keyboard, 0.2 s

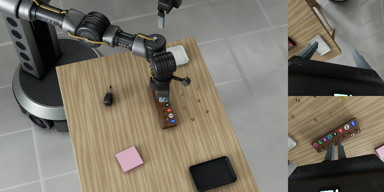R 77 1447 876, 2 100 -1, -2 -1 -100, 11. L 107 1384 1221, 0 100 0, 49 0 87, 110. Camera 1524, 1 85 52, 100 -1 0

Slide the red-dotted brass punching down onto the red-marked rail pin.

R> d3 f4 s20 q1 x1
